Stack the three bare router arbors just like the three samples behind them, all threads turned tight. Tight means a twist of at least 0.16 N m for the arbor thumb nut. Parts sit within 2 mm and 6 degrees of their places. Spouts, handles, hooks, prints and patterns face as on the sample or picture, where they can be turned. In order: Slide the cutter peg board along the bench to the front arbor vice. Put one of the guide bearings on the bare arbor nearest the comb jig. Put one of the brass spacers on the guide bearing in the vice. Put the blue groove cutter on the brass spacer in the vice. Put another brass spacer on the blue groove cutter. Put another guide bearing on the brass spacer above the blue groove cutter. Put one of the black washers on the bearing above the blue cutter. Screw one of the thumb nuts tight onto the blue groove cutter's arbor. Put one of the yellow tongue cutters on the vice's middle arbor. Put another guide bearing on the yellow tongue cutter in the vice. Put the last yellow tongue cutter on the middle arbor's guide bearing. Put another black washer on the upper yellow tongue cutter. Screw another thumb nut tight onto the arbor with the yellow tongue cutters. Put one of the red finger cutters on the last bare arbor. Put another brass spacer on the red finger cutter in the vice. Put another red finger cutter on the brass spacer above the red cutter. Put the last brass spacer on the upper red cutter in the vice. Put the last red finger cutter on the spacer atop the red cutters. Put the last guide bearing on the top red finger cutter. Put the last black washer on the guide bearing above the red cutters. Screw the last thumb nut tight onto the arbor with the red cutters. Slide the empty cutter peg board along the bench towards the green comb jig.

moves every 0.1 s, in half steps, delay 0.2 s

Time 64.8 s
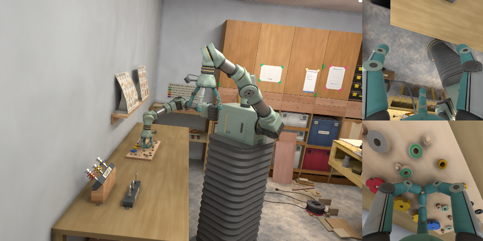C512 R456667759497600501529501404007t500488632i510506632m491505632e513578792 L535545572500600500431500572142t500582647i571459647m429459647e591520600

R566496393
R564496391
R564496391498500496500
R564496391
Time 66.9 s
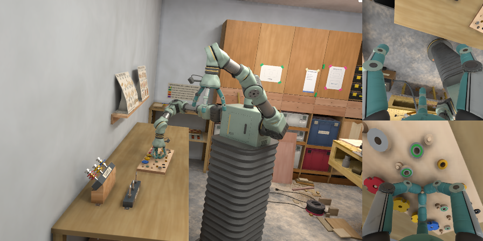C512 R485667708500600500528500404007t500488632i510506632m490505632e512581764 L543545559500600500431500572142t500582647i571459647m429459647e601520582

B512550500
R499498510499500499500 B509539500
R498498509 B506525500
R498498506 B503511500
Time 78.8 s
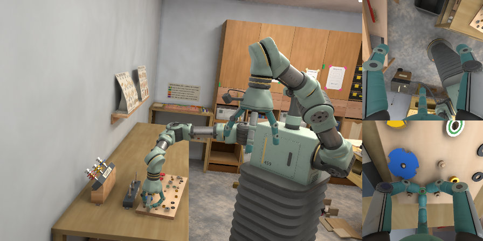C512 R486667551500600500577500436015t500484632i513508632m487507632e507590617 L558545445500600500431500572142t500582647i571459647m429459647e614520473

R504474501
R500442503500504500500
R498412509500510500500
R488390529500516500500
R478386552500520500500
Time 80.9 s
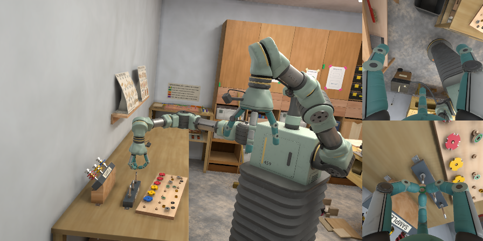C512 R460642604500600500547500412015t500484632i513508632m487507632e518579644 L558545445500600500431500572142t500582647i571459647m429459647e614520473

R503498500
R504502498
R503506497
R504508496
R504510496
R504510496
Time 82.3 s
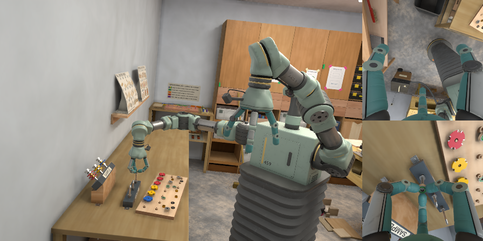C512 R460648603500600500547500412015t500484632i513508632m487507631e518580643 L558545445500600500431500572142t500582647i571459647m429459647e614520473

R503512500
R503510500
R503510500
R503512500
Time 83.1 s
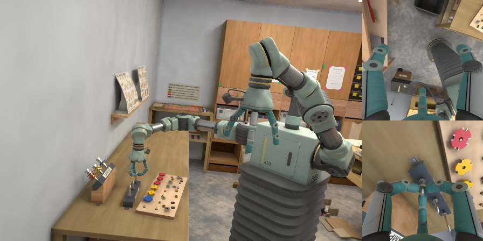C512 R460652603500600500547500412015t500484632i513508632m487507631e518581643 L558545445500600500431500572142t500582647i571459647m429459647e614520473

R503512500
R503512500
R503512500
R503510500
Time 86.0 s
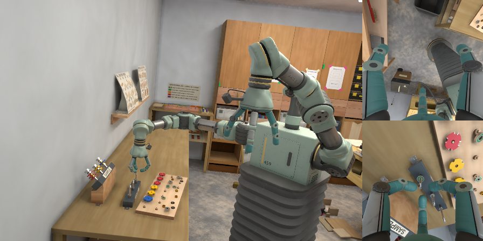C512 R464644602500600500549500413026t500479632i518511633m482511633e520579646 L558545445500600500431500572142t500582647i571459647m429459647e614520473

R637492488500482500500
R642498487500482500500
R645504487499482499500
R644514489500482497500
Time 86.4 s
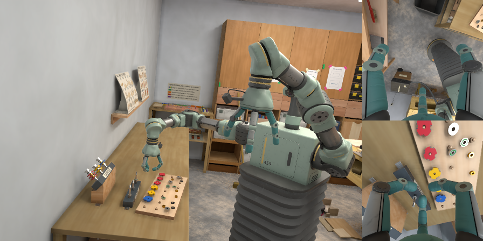C512 R483642600499600500556501417026t500479632i518511633m482511633e527578656 L558545445500600500431500572142t500582647i571459647m429459647e614520473

R642526487500484497500e532502534
R631544488500484497500e524508524 Le494506500
R616564490499484499500
R589574493499484499500
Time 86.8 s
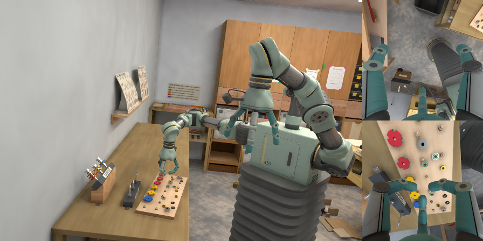C512 R504646598499600501564501423026t500479632i518511633m482511633e533578662 L558545445500600500431500572142t500582647i571459647m429459647e614520473

R559574496
R534558498500492500500
R515534498500496500500
hold
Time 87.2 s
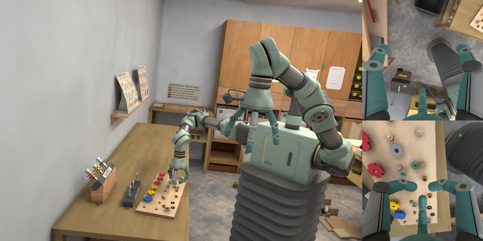C512 R516658597500600500569500428026t500479632i518511633m482511633e534579662 L558545445500600500431500572142t500582647i571459647m429459647e614520473

hold
hold
hold
R503506503t500501500i498498499m502499499
R503516503t500502500
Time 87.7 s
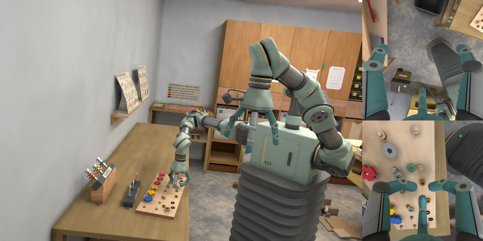C512 R516659597500600500569500428026t500479632i518511633m482511633e533579662 L558545445500600500431500572142t500582647i571459647m429459647e614520473

R503528503t500501500m501499499
R503532500t500501500i498499499m502499500
R503530500i499500500m501500500
R503524500i498499499m502499499
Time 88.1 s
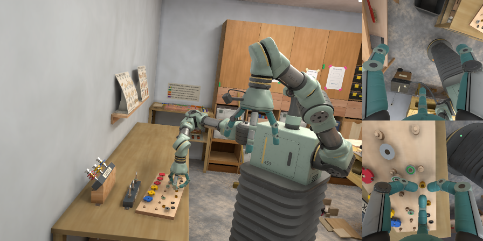C512 R516663597500600500570500428023t500480632i516509632m483510632e533579661 L558545445500600500431500572142t500582647i571459647m429459647e614520473

R503516500i501500501m499500501
R503512500t500501499i498499499m501499499
Rt500501500i501501501m500500501
hold
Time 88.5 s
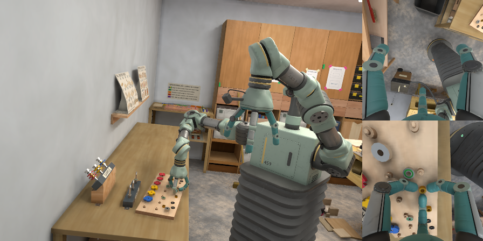C512 R516667597500600500569500428021t500481632i516509632m484509632e531580660 L558545445500600500431500572142t500582647i571459647m429459647e614520473

Rt500500501i501501501
hold
Ri501501501m499501501
Rt500500501
Rt500504501i498499501m503499501
Ri497498501m503498501
Rt500504501i496498501m504498501
Rt500504500i496498500m504497500
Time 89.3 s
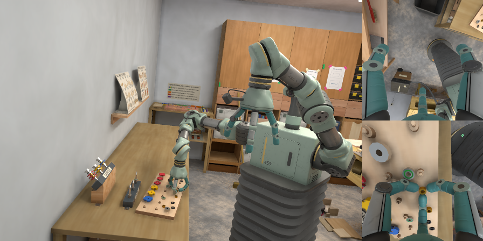C512 R516667597500600500569500428016t500484632i514508632m486508632e531580660 L558545445500600500431500572142t500582647i571459647m429459647e614520473

Rt500504500i496498500m504497500
Rt500501499i497498498m503498498
Rt500505495i491495493m508495493
Rt500509492i486492488m514492488
R501498501t500510492i485492488m514492488
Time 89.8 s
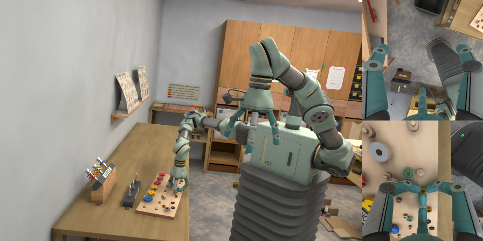C512 R516667597500600500569500428011t500487632i512507632m489506632e531580660 L558545445500600500431500572142t500582647i571459647m429459647e614520473

R503488500m514493489
R503474500t500510494
R500444500500502500500
R494416500500506500500
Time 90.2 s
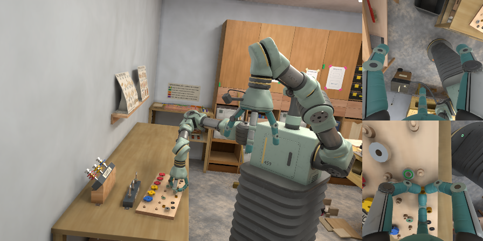C512 R516666597500600500569500428010t500487631i511507631m489506631e532580660 L558545445500600500431500572142t500582647i571459647m429459647e614520473

R475394504500510500500
R451388504500514500500
R418400508500516500500
R393418509500518500500
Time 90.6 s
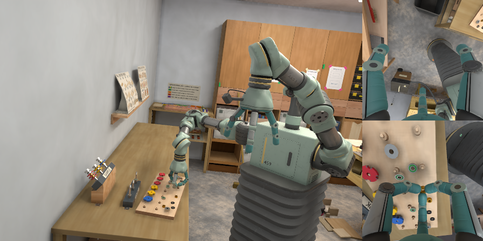C512 R514655597500600500567500426010t500488632i511507631m489506631e534578663 L558545445500600500431500572142t500582647i571459647m429459647e614520473

R375444512500518500500
R363462512500518500500
R360478513500518500500
R359488514500518500500
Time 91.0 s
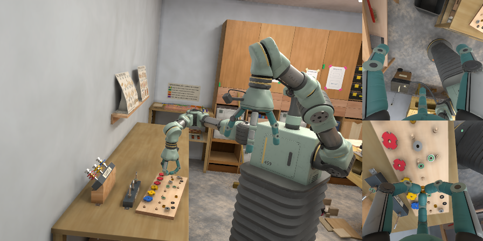C512 R497643599500600500560500420010t500488632i511507631m489506631e531577660 L558545445500600500431500572142t500582647i571459647m429459647e614520473

R361494515501518501500
R363498515500516503500
R385502513500514503500
R414506509500510503500e458502444
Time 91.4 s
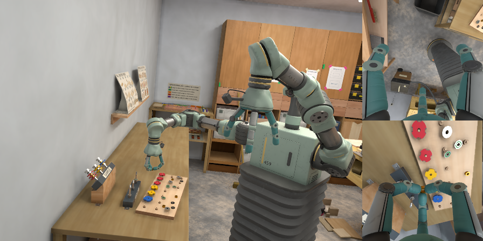C512 R475641602501600500552499415010t500488632i511507631m489506631e523578651 L558545445500600500431500572142t500582647i571459647m429459647e614520473

R449506506e472500462
Re486496477
Ri486491489m514493490
hold
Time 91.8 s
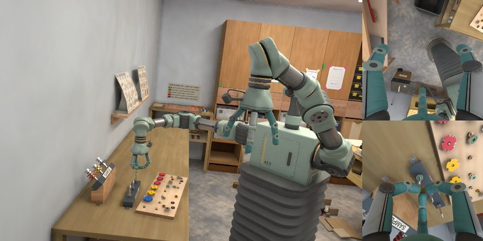C512 R461642603500600500547500412010t500488632i511507631m489506631e519578644 L558545445500600500431500572142t500582647i571459647m429459647e614520473

hold
hold
hold
R503502500
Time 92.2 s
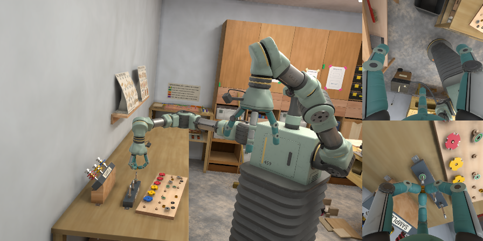C512 R460642603500600500547500412009t500488632i512506632m489506632e519578644 L558545445500600500431500572142t500582647i571459647m429459647e615519472

R503506500
R503510500
R501510499
R501510499
R501510499
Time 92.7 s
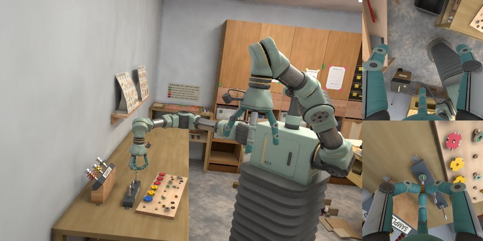C512 R460644603500600500547500412009t500488632i512506632m489506632e518579644 L558545445500600500431500572142t500582647i571459647m429459647e615519472

R503510500
R503512500
R503512500
R503512500
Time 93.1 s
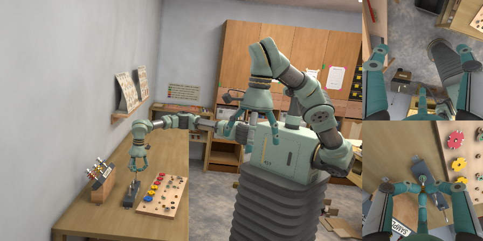C512 R460646603500600500547500412009t500488632i512506632m489506632e518579644 L558545445500600500431500572142t500582647i571459647m429459647e615519472

R503510500
R503510500
R503510500
R503512500
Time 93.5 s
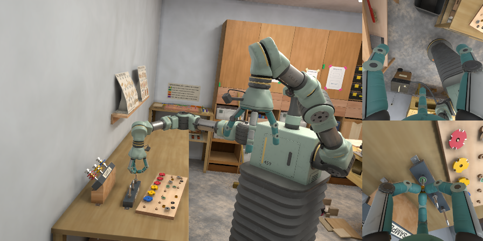C512 R460649603500600500547500412009t500488632i512506632m489506632e518580643 L558545445500600500431500572142t500582647i571459647m429459647e615519472

R503512500
R504512501
R504514501
R503498500
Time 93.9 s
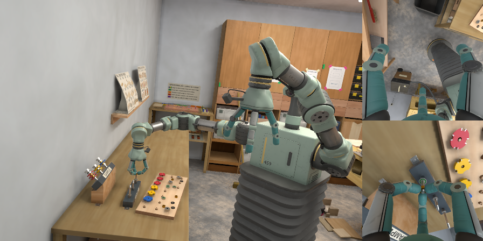C512 R460650603499600500547500412009t500488632i512506632m489506632e518580643 L559545445500600500431500572142t500582647i571459647m429459647e615519472

Rt500510493i486491489m514494490
hold
hold
Ri485491487
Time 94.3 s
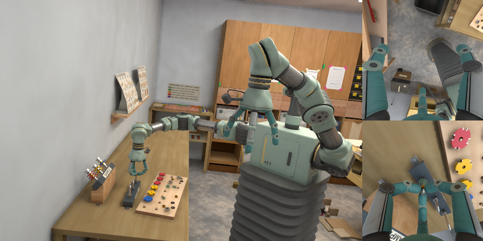C512 R460651603500600500547500412009t500488632i512506632m490506631e518580643 L558545445500600500431500572142t500582647i571459647m429459647e614520472

hold
hold
R504500501
R504504501
R506506500
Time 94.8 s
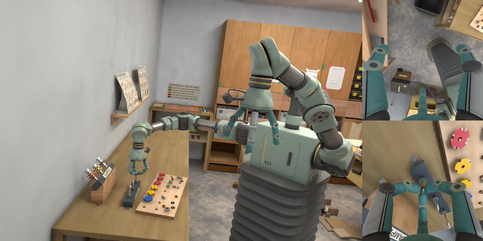C512 R460650603500600500547500412009t500488632i512506632m490506631e518580643 L558545445500600500431500572142t500582647i571459647m429459647e615519472

R506510500
R504510498
R503512500
R503512500
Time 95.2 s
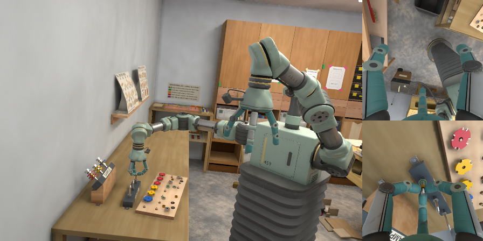C512 R460652603500600500547500412009t500488632i512506632m490506631e518581643 L558545445500600500431500572142t500582647i571459647m429459647e615519472

R504512501
R504512501
R504512501
R503512500
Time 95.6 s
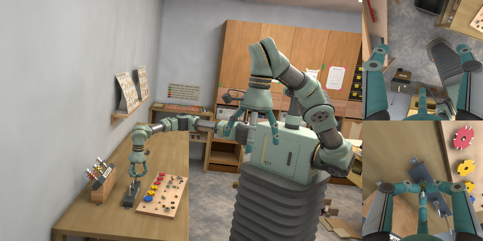C512 R460654603500600500547500412009t500488632i512506632m490506631e518581643 L558545445500600500431500572142t500582647i571459647m429459647e615519472

R503512500t500510492m512494491
hold
R503504500
hold
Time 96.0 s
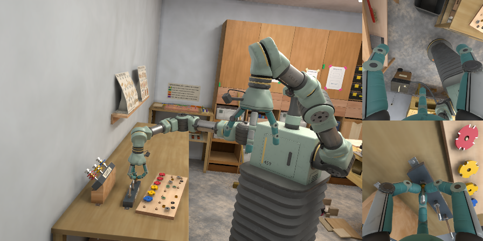C512 R460657603500600500547500412009t500488632i512506632m490506631e517582642 L558545445500600500431500572142t500582647i571459647m429459647e615519472

hold
R503498500
hold
hold
Ri484491486
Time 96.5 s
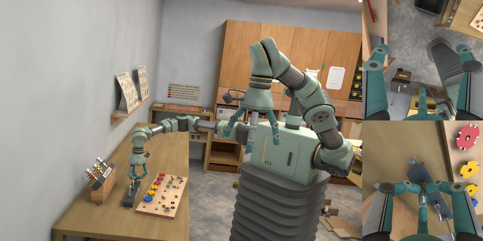C512 R460657603500600500547500412009t500487632i512506632m490506631e517582642 L558545445500600500431500572142t500582647i571459647m429459647e614520473

hold
R503496500
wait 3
Rt500507495i489493491m508496495
Rt500502499i497498498m502499499
Rt500499500i501500500m499500500
Rt500497500i502501500m498501500
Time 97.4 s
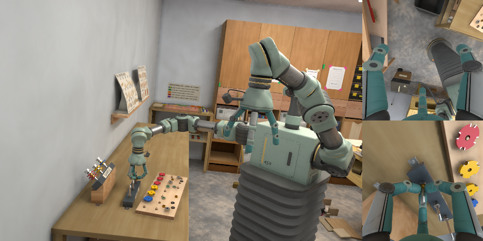C512 R460657603500600500547500412009t500487632i512506632m490506632e517582642 L558545445500600500431500572142t500582647i571459647m429459647e615519472

Rt500496500i504502500m497502500
Rt500494500i505503500m494504500
Rt500487501i512507501m487507501
Rt500484501i513509501m485508501
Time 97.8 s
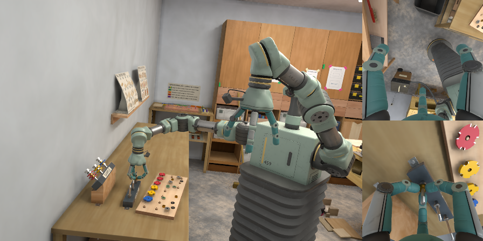C512 R460657603500600500547500412019t500482632i516508632m486508631e517582642 L558545445500600500431500572142t500582647i571459647m429459647e615519472

Rt500487501m488507501
Rm493504501
hold
hold
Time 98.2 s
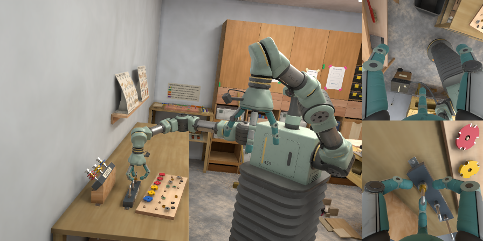C512 R460657603500600500547500412047t500468633i527516633m473516633e517582642 L558545445500600500431500572142t500582647i571459647m429459647e615519472

R503492500
R504474501
R504454501
R506432500
R508422494
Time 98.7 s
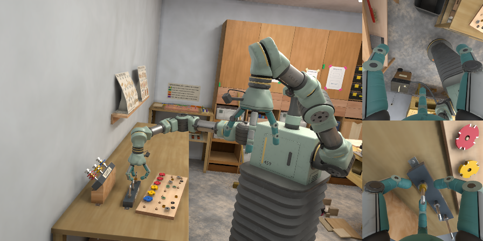C512 R460655603500600500547500412049t500467633i528516633m472516633e518581643 L558545445500600500431500572142t500582647i571459647m429459647e615519472

R517428475
R530444454
R546464424501498499500
R561480401
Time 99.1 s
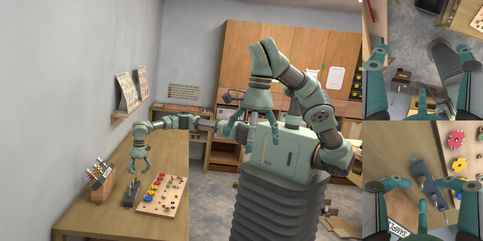C512 R462644600500600500547500412049t500467633i528516633m472516633e518579644 L558545445500600500431500572142t500582647i571459647m429459647e615519472

R568492387500496500500
R571502384
R572516385
R569532392500498500500
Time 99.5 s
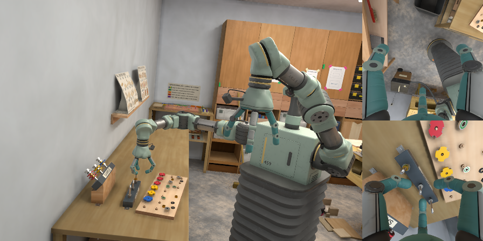C512 R469642586500600500548500413049t500467633i528516633m472516633e515579639 L558545445500600500431500572142t500582647i571459647m429459647e615520472

R557556409
R544572429e479528449
R529576456499498499500
R518564476
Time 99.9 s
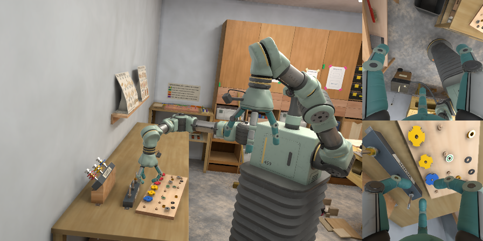C512 R479649569500600501549501413049t500467633i528516633m472516633e512582631 L558545445500600500431500572142t500582647i571459647m429459647e614519473

R511540491
hold
hold
hold
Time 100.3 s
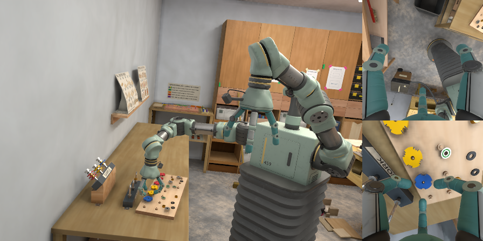C512 R481658566500600500550500413049t500467633i528516633m472516633e511585629 L558545445500600500431500572142t500582647i571459647m429459647e614520473

R503498500
hold
R503502500
R503512500
R503526500
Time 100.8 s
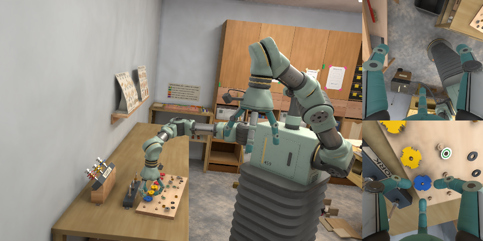C512 R481658566500600500550500413049t500467633i528516633m472516633e511585629 L558545445500600500431500572142t500582647i571459647m429459647e614520473

R503534500
R503534500
R503526500
R503518500
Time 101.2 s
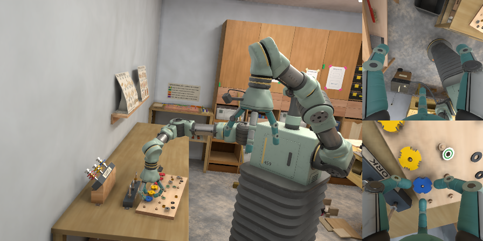C512 R481662566500600500550500414049t500467633i528516633m472516633e511587628 L558545445500600500431500572142t500582647i571459647m429459647e614520473

hold
hold
hold
hold
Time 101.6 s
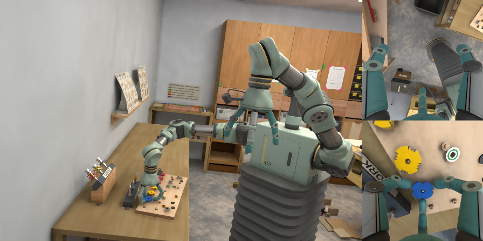C512 R481666566500600500550500413049t500467633i528516633m472516633e511589628 L558545445500600500431500572142t500582647i571459647m429459647e614520473

Rt500505499i496497499m504498499
hold
hold
Rt500502500i496498500m504497500
Rt500498500i498499499m502499499
